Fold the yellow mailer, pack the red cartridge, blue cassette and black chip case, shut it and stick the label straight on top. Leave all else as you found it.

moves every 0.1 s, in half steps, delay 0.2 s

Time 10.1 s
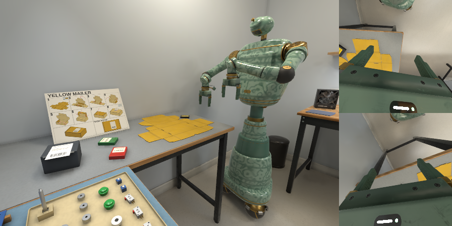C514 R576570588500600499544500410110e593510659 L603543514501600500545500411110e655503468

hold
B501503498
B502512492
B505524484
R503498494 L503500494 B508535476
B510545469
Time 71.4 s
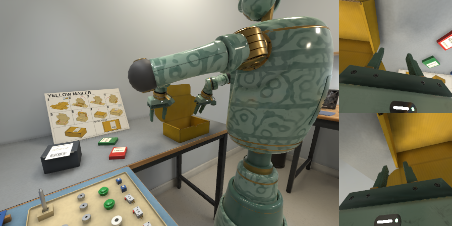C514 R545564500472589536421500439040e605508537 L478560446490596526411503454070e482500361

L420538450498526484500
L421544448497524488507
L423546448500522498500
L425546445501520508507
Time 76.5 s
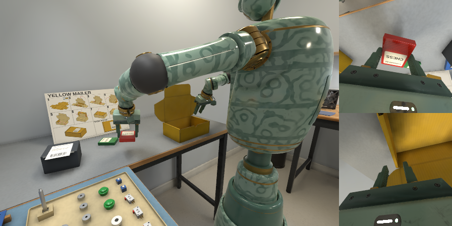C514 R545564501472589536421500439040e605508537 L455568421486595527403492477067e489498342

L582456548500486496500
L579452554499486492500
L579452556499486490500e476498558
L579456558499488490500e475496568
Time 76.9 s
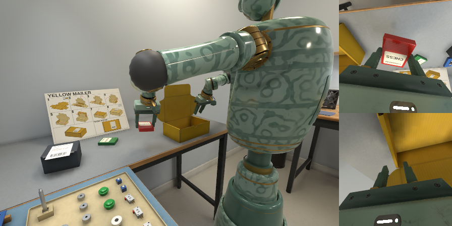C514 R545564501472589536421500439040e605508537 L473559430483595525407493465067e486498347

L577462560499488490500e475492574
L577478560499486492500e480500582
L575494559499486494500
L574514561500486496500
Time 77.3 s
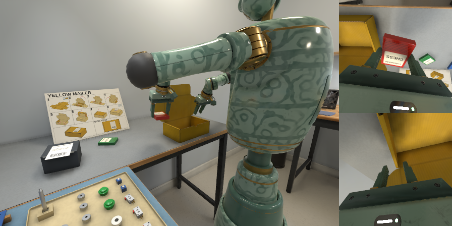C514 R545564500472589536421500439040e605508537 L490550443487596523410499456067e481497363

L574530563500486498500
L574538563500484500500
L570540561502484502500
L559534550502488500500
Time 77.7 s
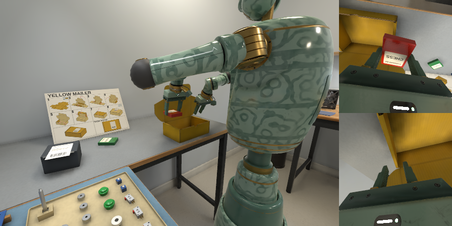C514 R545564501472589536421500439040e605508537 L506555457487597521416500446067e481502385

L545524536502492500500
L524510518
L508502505
hold
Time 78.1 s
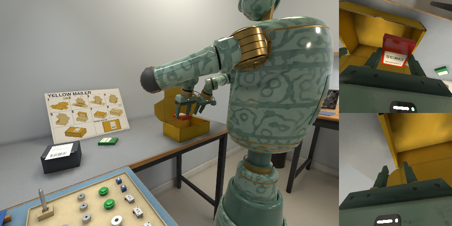C514 R545564501472589536421500439040e605508537 L518562467484597520420500439067e485506398

hold
L496512504
L493526509
L493542511
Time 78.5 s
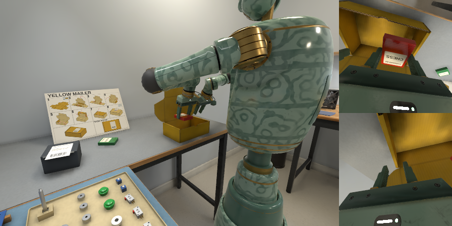C514 R545564501472589536421500439040e605508537 L518562468484597521420500439067e485507398

L493552511
L495560508
L500562502
L500562500
